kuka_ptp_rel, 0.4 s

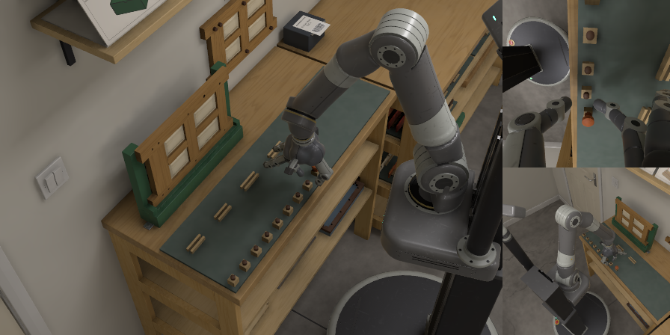R joints -15 16 -23 136 -13 36 3, 410 -77 71, -4 -14 -99, 96 -27 0, 38, tips 0 -38 176, 30 120 161, 0 23 178, -30 124 157. Torso joints 778. Base. Camera 113 1133 1505, 24 -62 -75, -95 -31 -5

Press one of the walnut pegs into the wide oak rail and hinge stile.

PTP_REL {A1 0.13, A2 0.34, A3 0.10, A4 0.06, A5 0.25, A6 -0.44, A7 0.01}
GRIP(20.4)
SET_thumb({thumb_x 0.0, thumb_y 5.7, thumb_z -0.9})
SET_middle({middle_x 0.0, middle_y -4.3, middle_z -1.5})
